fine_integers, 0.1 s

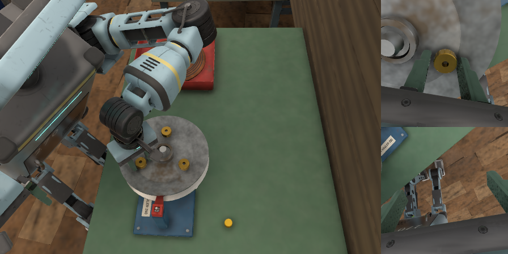R 354 -247 355, 0 0 -100, 0 -100 0, 110. L 374 29 150, 0 0 -100, -40 -92 0, 37. Base. Camera 712 -211 882, -31 45 -84, 87 49 -6
35443,-24726,35536,31415,-4,14,11000,37362,2869,14999,-30725,6442,44,3706,0,0,0

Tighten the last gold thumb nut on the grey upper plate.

35440,-24726,35517,31416,-3,10,11000,37340,2968,14999,-31373,-1320,52,3706,1,3,0
